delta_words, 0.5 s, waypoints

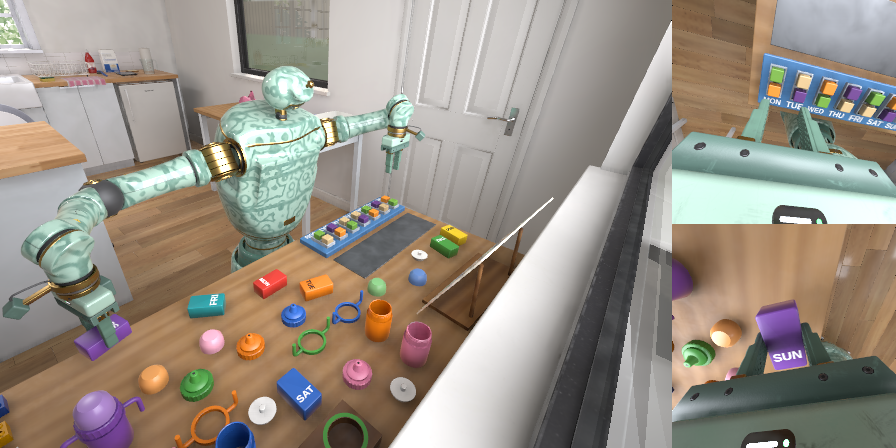R -441 532 437, 1 100 -1, -89 1 45, 44. L 223 429 1128, 1 100 0, -67 0 -74, 39. Base. Camera 1411, 2 51 86, 100 -4 0

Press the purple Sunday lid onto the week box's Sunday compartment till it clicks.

R right 135 up 14 away 138 tipaway 1 ccw 24 tipleft 1 close 10 L right 0 B500500500
